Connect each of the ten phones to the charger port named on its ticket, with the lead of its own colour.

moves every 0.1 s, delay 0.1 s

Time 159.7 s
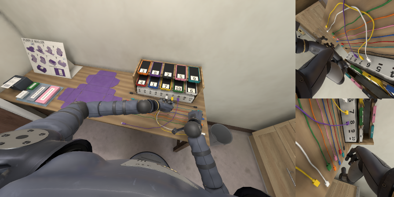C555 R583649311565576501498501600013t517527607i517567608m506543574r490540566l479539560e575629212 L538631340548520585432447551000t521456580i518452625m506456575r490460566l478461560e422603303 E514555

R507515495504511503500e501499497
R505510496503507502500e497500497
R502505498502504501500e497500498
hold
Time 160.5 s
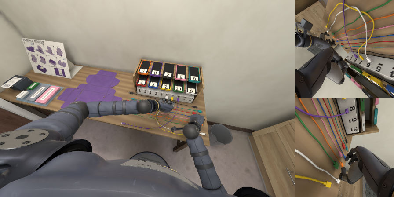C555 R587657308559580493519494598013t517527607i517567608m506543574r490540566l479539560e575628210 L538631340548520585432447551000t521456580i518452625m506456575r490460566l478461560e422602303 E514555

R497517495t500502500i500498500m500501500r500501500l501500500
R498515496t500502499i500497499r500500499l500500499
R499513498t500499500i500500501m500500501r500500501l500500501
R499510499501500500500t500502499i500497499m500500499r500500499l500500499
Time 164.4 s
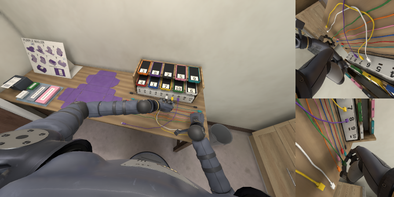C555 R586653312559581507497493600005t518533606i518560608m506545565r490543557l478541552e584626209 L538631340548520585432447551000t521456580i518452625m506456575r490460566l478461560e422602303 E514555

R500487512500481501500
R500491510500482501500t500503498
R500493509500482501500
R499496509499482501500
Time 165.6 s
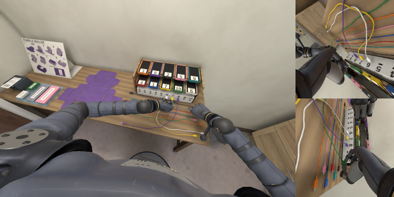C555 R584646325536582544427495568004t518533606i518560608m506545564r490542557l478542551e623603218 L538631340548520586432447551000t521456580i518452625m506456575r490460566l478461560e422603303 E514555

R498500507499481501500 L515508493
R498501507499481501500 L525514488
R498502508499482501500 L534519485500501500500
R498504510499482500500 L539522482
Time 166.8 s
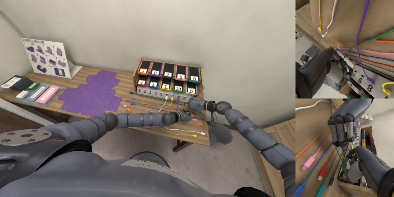C555 R581654343507584554402495521005t517533606i518560608m506545564r490542557l478541552e625595242 L570650332548520585432447551000t521456580i518452625m506456575r490460566l478461560e455616295 E514555

hold
L499500500
L499500500
hold
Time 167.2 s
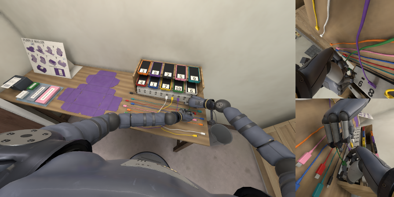C555 R582654346507584554402495521005t517533606i518560608m506545565r490542557l479541552e624596244 L573652333548520585432447551000t521456580i518452625m506456575r490460566l478461560e457616295 E514555

hold
R500500500499500498500
R500500501498501496500
R500500502497501495500 L501499502
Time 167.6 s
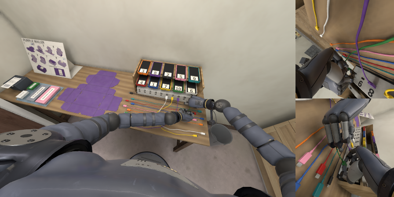C555 R582655346509584553402497521005t517533606i518560608m506545565r490542557l479541552e624596245 L573652333548520585433447551000t521456580i518452625m506456575r490460566l478461560e457616295 E514555

R500500502497501496500 L503499505
R500499503 L505500508
R501500504500500499500 L506501509
R501500505 L507501510
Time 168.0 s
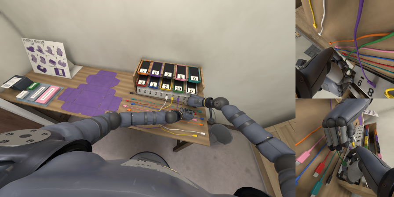C555 R582654347513585551403502522005t517533606i518560608m506545565r490542557l479541552e624595247 L574652335548520585432447551000t521456580i518452625m506456575r490460566l478461560e459615296 E514555

R501500505 L507501510
R501499505 L506500509
L506500508
R500499502 L505500508
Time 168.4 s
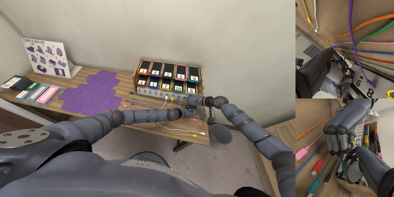C555 R583655349514585551402503522005t517533606i518560608m506545565r490542557l479541552e623595249 L577653339548520585432447551000t521456580i518452625m506456575r490460566l478461560e462613298 E514555

R500500502 L504500507
L503499506
R500500501 L503500505
R500500501 L502500505i499500500
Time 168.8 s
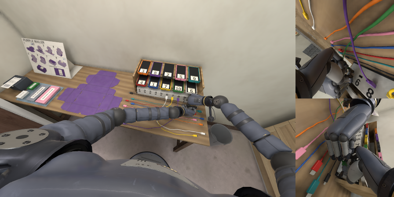C555 R583655350514585551402502522005t517533606i518560608m506545565r490542557l479541552e623595249 L579653343548520585432447551000t521456580i518452625m506456575r490460566l478461560e465611300 E514555

R500500502 L502500504
L501499505
Rt500503498r500500501 L501499506
R501500501 L500499507i500499500
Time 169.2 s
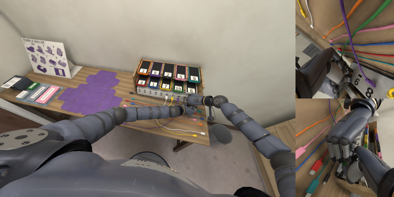C555 R583655350514585551402502522005t517533606i518560608m506545565r490542557l479541552e623596250 L580653344548520585433447551000t521456580i517453624m506456575r490460566l478461560e466610301 E514555

R500500501 L501499508
L501499508i499498501
Rt501502499 Li499499501
Li499497501
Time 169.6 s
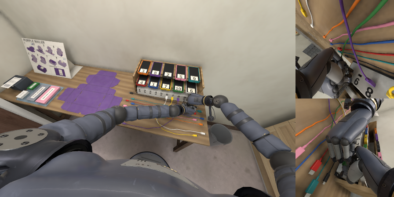C555 R583654351514585551402503522004t517533606i518560608m506545565r490542558l479541552e623596250 L580652345549521585433447552000t521456580i517454624m506456575r490460566l478461560e466609302 E514555

R500501501t501503499
Rt500502499 Li499497501
L501501508
Rt500503498 L502503508
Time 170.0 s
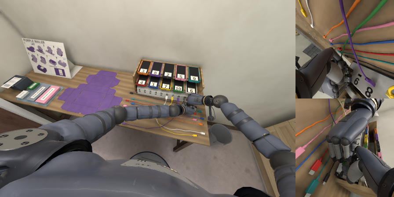C555 R583654351514585551402503522005t517533607i518560608m506545565r490542558l479541552e623596250 L580652345549521585433447552000t521456580i517453624m506456575r490460566l478461560e466609302 E514555

L502502510
Rt500504498r500500499 L502500512
Ri501495497m500500499 L502498514
Rt501505497i501494497m500500498r500501498l500501499 L502498515
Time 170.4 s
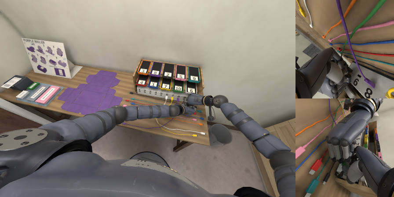C555 R583654351514585551402502522005t517533607i518559608m506545565r490542558l479541552e623596251 L580653346549521585433447552000t521456580i517450625m506456575r490460566l478461560e467609302 E514555

Rt502506497 L502497517
Rt502507496i501494497 L502497519i500502499
Rt502508496 L502496520i500503499
L502496520
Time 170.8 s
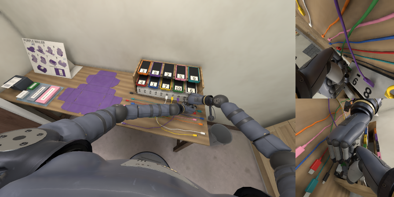C555 R583654352514585552402502522004t517532607i519558607m506545563r490543556l478542551e623596251 L580653347549522584433447553000t521456580i516448626m506456575r490460566l478461560e467608304 E514555

Li500502499
Rt502508495 L503496520i500503499
Li501505499
Li501506498
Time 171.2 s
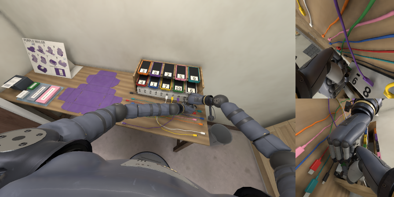C555 R583654352514584552403502522004t517533607i519558607m506545563r490543556l478542551e623596251 L580653348550522584434447553000t521456580i516447626m506456575r490460566l478461560e467607305 E514555

hold
Li501506498
Li500505498
Rt501505497i501496498 L502496518
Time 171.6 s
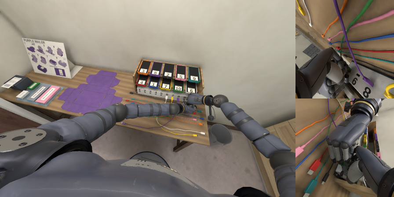C555 R583654352514585552403502522004t517533607i519559607m506545563r490543556l478542551e623596251 L580653348550522584433448553000t521456580i517451625m506456575r490460566l478461560e467607305 E514555

Rt500501499i500499499 L500496512
Rt500499500i500501500 L498496506
Rt500497500i500502500 L495498499
Rt500496500i500503500 L492499491
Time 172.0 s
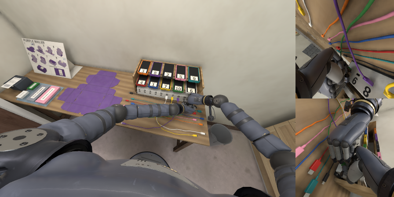C555 R583654351513585551402502522005t517533606i519560607m506545563r490543556l478542551e622595250 L579653347549521585433447552000t521456580i517452624m506456575r490460566l478461560e466608303 E514555

Rt500495500i499505500m500500501r500500501 L488500484i500503499
R500499499t500495500i499507500m500499505r500500503l500500503 L485499481i500498501
R501496498m500500506r500498506l500498505 L481496481i499497501
R501493497m500500506r500499504l501497504 L478492483
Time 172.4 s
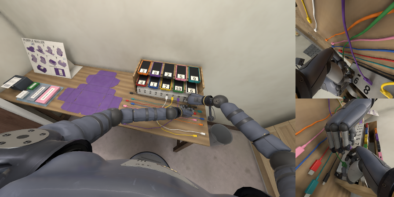C555 R583654351514585551402502522014t517526606i518567607m506544566r490543558l478542553e623596250 L574652340549520585433447551000t521456580i518455624m506456575r490460566l478461560e461612300 E514555

R500491497m500500505l501498504 L478486484i500498501e474506495
R501488496m500499505r500500502l501499504e508491497 L480482485e477504496
R507484493l500500503 L485484488
R512481491r500500502 L490488492
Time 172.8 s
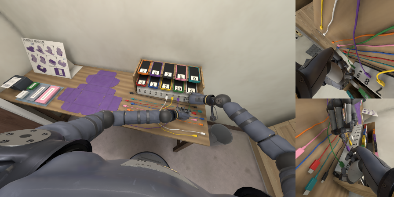C555 R584650349514585551402503522015t517526606i518568607m506544573r490542563l479539558e625593249 L566646333549520585433447551000t521456580i518452624m506456575r490460566l478461560e450614298 E514555

R512483491r500500502 L495494496
R510486494
R505492497r500499501
Rr500499501
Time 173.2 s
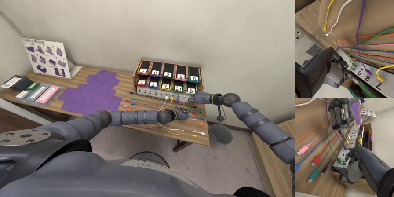C555 R588644346514585551403502522015t517526606i518568607m506543574r490542565l478539559e629589245 L563644332549520585433447551000t521456580i518452625m506456575r490460566l478461560e447614298 E514555

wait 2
Li500499500
L500500500t499500510i498490503
R500500500 Lt497510531i497470504
Lt495535542i497454501
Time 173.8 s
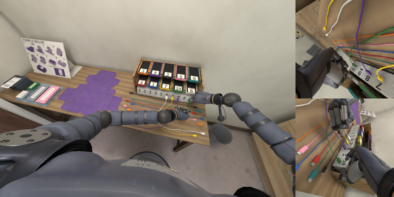C555 R588643346514585551402502522015t517526606i518568607m506543574r490541566l479539559e629588245 L563644332548520585432447551000t521456583i517449625m506456575r490460566l478461560e447614298 E514555

Lt495553530i499456497l501500500
Lt498542511i501472495
Lt499523499
Lt499509498
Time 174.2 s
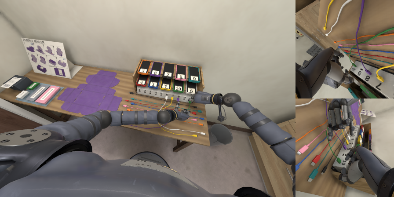C555 R588643346514585551402502522015t517526606i518568607m506543574r490541566l479539559e629588245 L563644332548520585432447551061t516503625i515399625m506456575r490460566l479461560e447614298 E514555

hold
Rt501500500i499500501
Rt515508503i499511506m500500508r500500502
Rt537526500i500536509m498513535r499499518l501499507
Rt546544488i505558499m497559550r496527549l496509531
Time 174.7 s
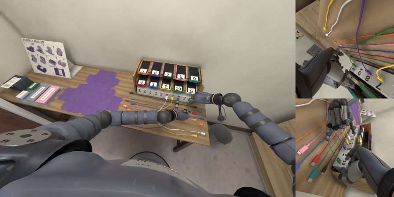C555 R588643346514585551402502522015t521527607i517571610m506543576r490540566l479539559e629588244 L564644332548520585432447551072t515512623i515394624m506456575r490460566l479461560e447614298 E514555

Rt532555473i506555486m498602521r492580544l486546543
Rt501554467i508532484m500587493r494598511l479577519
Rt491535476i506512491l484567495
Rt493516487i504504496l493532487
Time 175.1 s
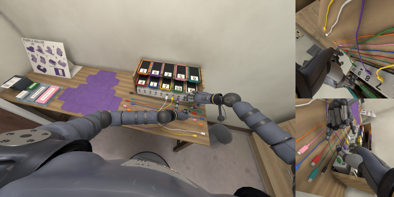C555 R588643346514585551402502522035t569587585i523636604m503637616r483614618l464584605e629588244 L563644332548520585432447551072t515512623i515394624m506456575r490460566l479461560e447614298 E514555

Rt495501501i498490510m500492506r500503498l500508495
Rt496485510i491460525m500453518r501476513l503491506
Rt488470514i492427525m501411498r504425510l508459513
Rt477459507i495429512m502416464r506408472l516429491
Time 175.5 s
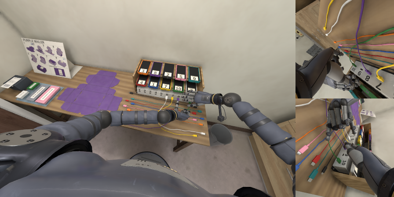C555 R588643346514585551402502522014t557598580i522625614m504629620r483632609l459614593e629588245 L563644332548520585432447551072t515512623i515394624m506456575r490460566l479461560e447614298 E514555

Rt470459496i500451499m502451450r505437451l515438463
Rt478472494r503478461l518472461
Rt488486496i500492498r501497486l505495477
Rt495497498i500497499r500499493
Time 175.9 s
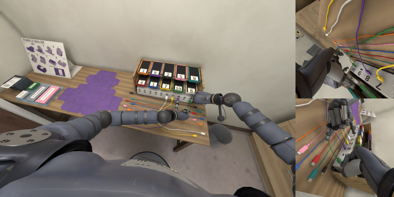C555 R588643346514585551402502522000t528550583i517553626m506544577r490540574l478539568e629588244 L563644332548520585432447551072t515512623i515394624m506456575r490460566l479461560e447614298 E514555

R499500500500500499500t498498499i500497499m500500499r500500495l500500496 L499500500500499500500t500496501i499505501
R496498499502498498500t498498499r500501496 L496499500499497500500t500489502i499511502
R493496497504497496500 L491498501497493500500t501487501i500513501
R489494495507495493500 L485496502496488499500t500488499i500513495
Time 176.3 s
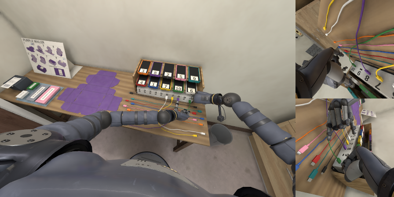C555 R588643346514585551402503522000t523545581i517549625m506543575r490540567l478538560e629588244 L563644332548521586432447551067t515510624i515398625m506456575r490460566l479461560e447615297 E514555

R486492494509493491500t499500500 L480495501495484498500t500490493i500511490
R483492493510492490500 L478494501495482498500t500489486i501512483
R483492493511491489500 L477495502494482498500t501490484i502510487
R483492493512490490500 L477495503494482498500t501489488i501510493
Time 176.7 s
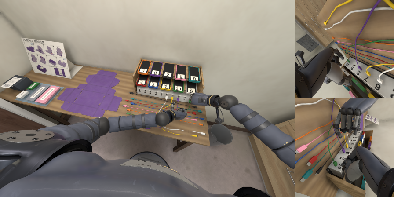C555 R582640344519575563402513513000t521544580i517547624m506543574r490541566l478538559e630588242 L554642333529526592421452538037t515490618i515419614m506456575r490460566l479461560e445619289 E514555

R483491494512490491500 L477496503494481497500t499497497i499499500
R483492494511490491500 L477496502495481497500t500496498i500502499m500500498r500500498l500500499
R483492493512490491500 L476497502495481497500t500499499i500502499m500500499r500500499
R483492493512489491500 L476497502495481496500t501496498i501506498m500500499
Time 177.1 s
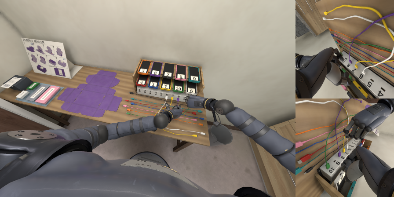C555 R576636342518562576403524504000t521544580i517547624m506543574r490541566l478538559e631588239 L545641334508533594412457522027t516482608i516425608m506456574r490460566l479461560e445624281 E514555

R484492493512489492500 L476498502495482496500t501494499i501507499m500500497r500500497l501500497
R485492494511488492500 L477499503495482496500t501497500i500500501m500500501r500500501l500500501
R484493494511488492500 L477500503496481495500t500500501i500500501l500500501
R484492494512488493500 L476500502496481495500t500501501i500497501r500500502
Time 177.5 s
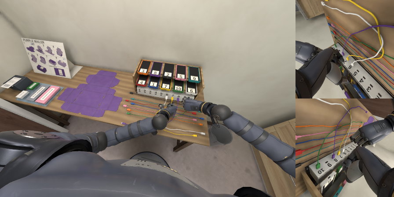C555 R568632339510544589408538492000t521544580i517547624m506543574r490541566l478538559e631588237 L532640335482542589407464498017t517477606i517432607m506456572r490460564l479461558e445627273 E514555

R485493493512488494500 L476499502496482495500i500499500
R487493495510489495500 L476499503496482495500
R488494496508491495500 L476500503496482494500
R491495497507493496500 L475500503497482494500e496500498
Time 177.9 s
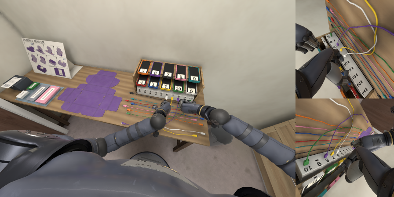C555 R561628337498528596414548484000t521544580i517547624m506543574r490541566l478538559e632587236 L521640336463549579408471475019t517477607i517429607m506456574r490460566l478461559e446628267 E514555

R494497497505494497500 L475500503498482494500e494499502
L475500503498482494500e495499502
L475500502498482493500e494499504
R499500500 L475500502498482493500e492498507
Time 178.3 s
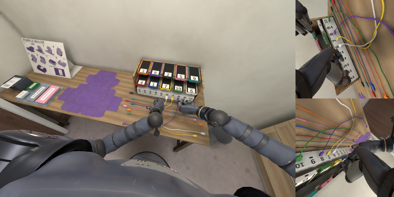C555 R558626336491521597418554481000t521544580i517547624m506543574r490541566l478538559e633586236 L510641336449556565415478452019t517477607i517429607m506456574r490460566l478461559e444629265 E514555

L475500503499482493500e491497508
L475499503499482493500e493498502
L474499503499482493500e497500495
L474500502500482493500e499502491
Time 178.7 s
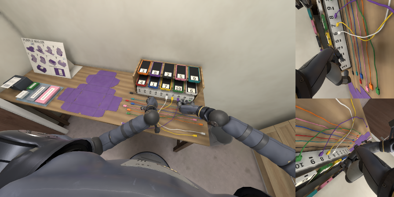C555 R558626336491521597418553481000t521544580i517547624m506543574r490541566l478538559e633586236 L501641336441563551427485434019t517477607i517429607m506456574r490460566l478461559e440628267 E514555

L475500502501482493500e499502491
L474502502501482493500e498501490
L474503503501482493500e498501490
L474508502502482493500e497501489
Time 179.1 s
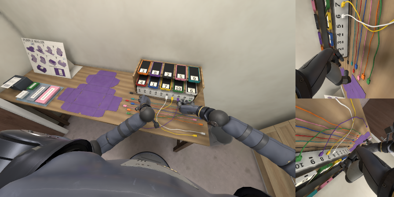C555 R558626336491521597418553481000t521544580i517547624m506543574r490541566l478538559e633586236 L488641337437570533448493415019t517477607i517429607m506456574r490460566l478461559e439628263 E514555

R500500500 L474511502503482493500
L474516502503482494500
L475520502503483494500
L476523502503484494500
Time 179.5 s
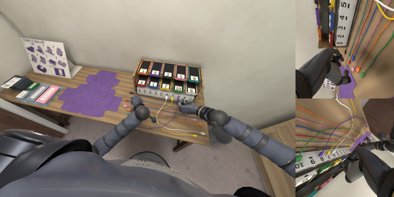C555 R558626336491521597418553481000t521544580i517547624m506543574r490541566l478538559e633586236 L477646337438576518472500404019t517477607i517429607m506456574r490460566l478461559e438629258 E514555

L479522502503486495500
L484517501503489497500
L489512501502493498500
L494506500501497499500
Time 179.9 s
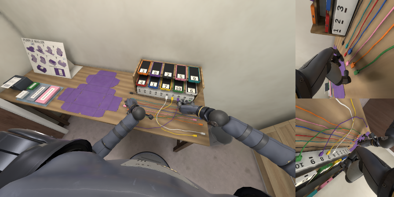C555 R558626336491521597418553481000t521544580i517547624m506543574r490541566l478538559e633586236 L468655337441580509493506400019t517477607i517429607m506456574r490460566l478461559e437629254 E514555

L498502500
hold
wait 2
Lt500499499i500501500
L500502501500503500500t500495499i500505500
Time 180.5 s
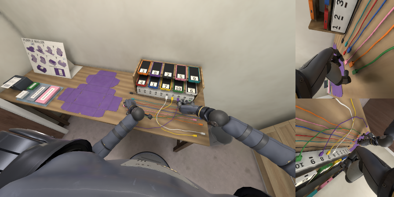C555 R558626336491521597418553481000t521544580i517547624m506543574r490541566l478538559e633586236 L467657337441580508495507400019t517477607i517429607m506456574r490460566l478461559e437629253 E514555

L500505502500506499500
L500508503500510499500t501496500i501504500
L500511504501511499500i500502500
L499513502501507500500
